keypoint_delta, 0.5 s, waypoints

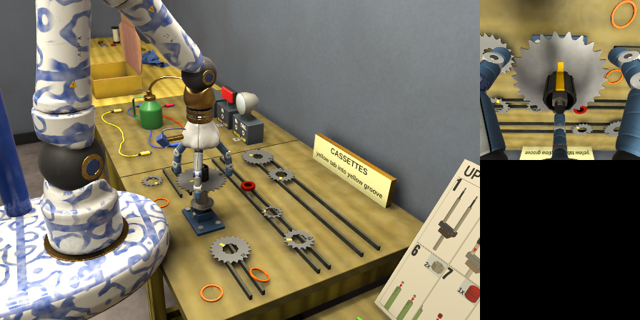R -84 478 824, -1 100 0, 3 0 100, 128, tips 0 -73 147, 62 36 147, -62 35 148. Base. Camera 603, 1 46 89, 100 -2 0

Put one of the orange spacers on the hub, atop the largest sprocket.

R501456499501501526500501475t500502500i484491500m516491499 B500500500
